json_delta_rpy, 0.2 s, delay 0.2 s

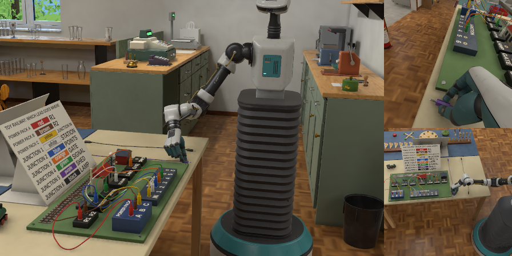R 535 -341 775, 7 42 -91, 99 -15 1, 0, tips 16 36 125, 16 57 126, 6 44 67, -9 40 59, -21 40 54. Base. Camera 2334 17 1416, -95 -17 -26, -18 98 2

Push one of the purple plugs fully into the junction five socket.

{"arm": {"position": {"x": -8.1, "y": 15.9, "z": 1.4}, "thumb": {"thumb_x": 0.5, "thumb_y": -2.0, "thumb_z": 0.3}, "ring": {"ring_x": 0.3, "ring_y": 1.7, "ring_z": -0.8}}}
